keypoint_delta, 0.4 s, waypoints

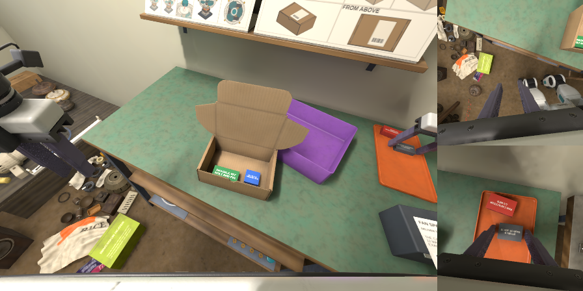R 684 494 384, 13 95 28, 90 0 -43, 76. L -302 316 184, 0 100 0, 100 0 1, 39. Base. Head 0 52. Camera 515, 0 78 62, 100 0 0

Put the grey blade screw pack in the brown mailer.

R500500500504500498495500502 L500500500 B500500500
